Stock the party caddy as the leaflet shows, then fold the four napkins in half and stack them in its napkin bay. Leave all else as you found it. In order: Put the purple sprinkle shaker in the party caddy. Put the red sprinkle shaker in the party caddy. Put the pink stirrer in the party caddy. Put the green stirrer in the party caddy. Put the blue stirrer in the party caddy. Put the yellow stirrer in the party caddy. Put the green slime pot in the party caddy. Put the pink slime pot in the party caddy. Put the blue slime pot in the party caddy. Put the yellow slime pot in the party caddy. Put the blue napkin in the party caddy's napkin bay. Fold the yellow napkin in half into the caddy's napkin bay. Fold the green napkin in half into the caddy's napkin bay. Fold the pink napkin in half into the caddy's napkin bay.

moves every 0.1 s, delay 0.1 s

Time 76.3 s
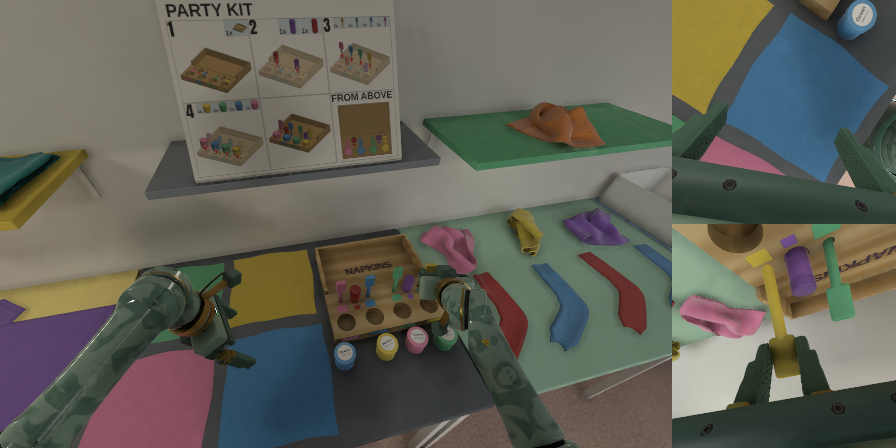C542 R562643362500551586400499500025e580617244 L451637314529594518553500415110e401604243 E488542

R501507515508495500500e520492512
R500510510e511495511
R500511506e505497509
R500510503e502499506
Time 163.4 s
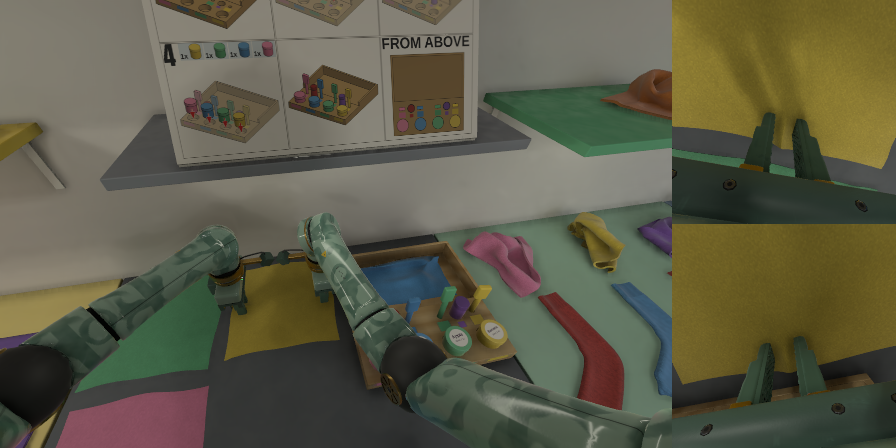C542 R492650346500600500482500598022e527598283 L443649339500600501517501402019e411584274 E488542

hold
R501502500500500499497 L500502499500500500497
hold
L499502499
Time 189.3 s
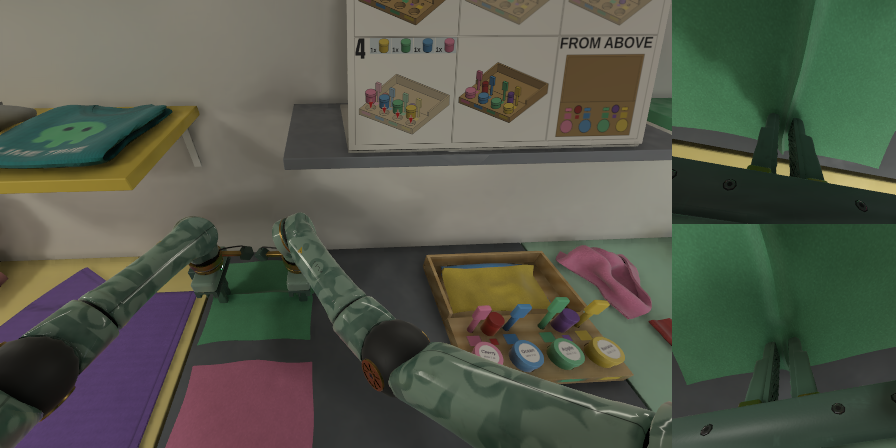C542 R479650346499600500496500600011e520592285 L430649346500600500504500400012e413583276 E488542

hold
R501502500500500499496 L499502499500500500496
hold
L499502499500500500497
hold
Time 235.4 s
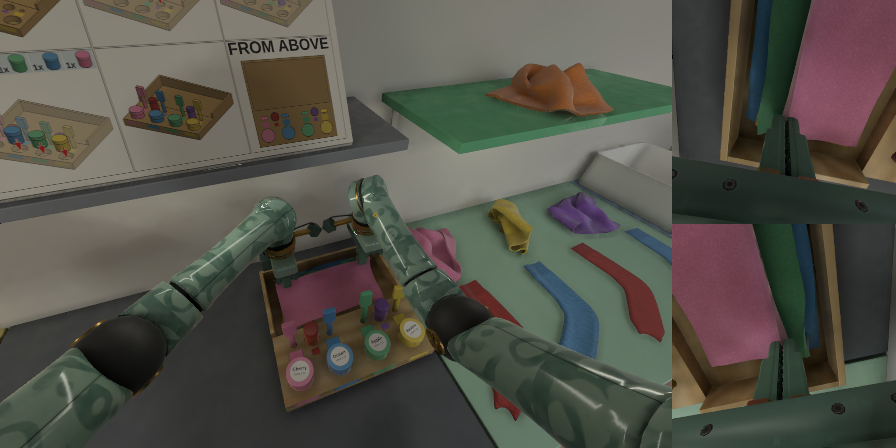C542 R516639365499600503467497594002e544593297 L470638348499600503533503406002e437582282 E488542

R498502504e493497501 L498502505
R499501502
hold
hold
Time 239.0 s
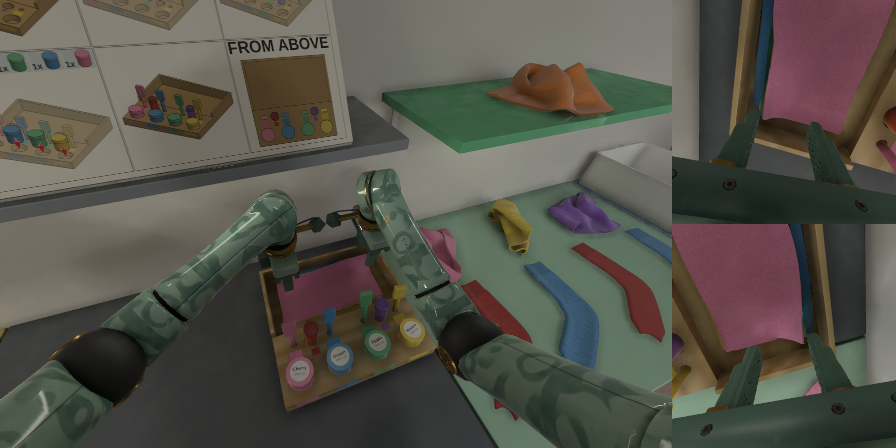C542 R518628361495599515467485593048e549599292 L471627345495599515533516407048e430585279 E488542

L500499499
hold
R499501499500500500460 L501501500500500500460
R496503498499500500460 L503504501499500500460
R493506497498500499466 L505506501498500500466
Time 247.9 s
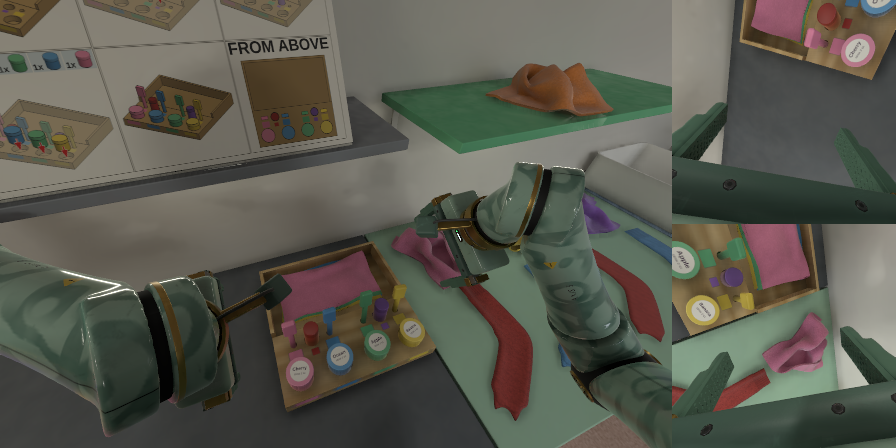C542 R543591331484586548471450582110e593598281 L461591295483587547529550418110e399545281 E488542

hold
hold
hold
hold
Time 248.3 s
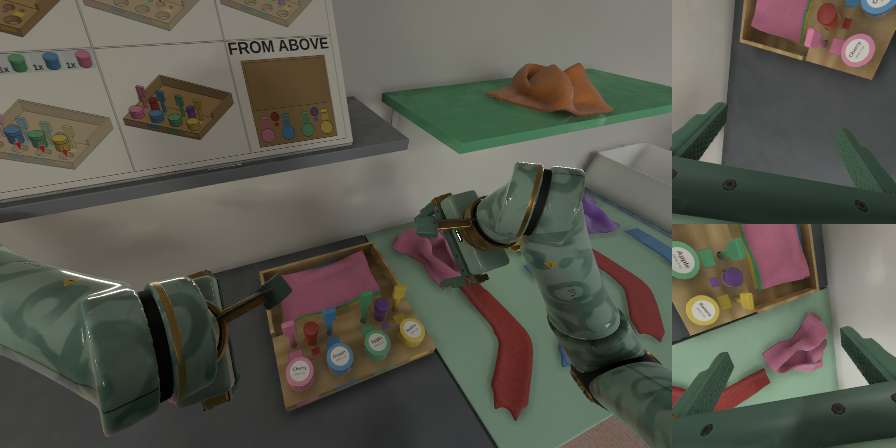C542 R543591331484586548471450582110e593598281 L461591295483587547529550418110e399545281 E488542

done
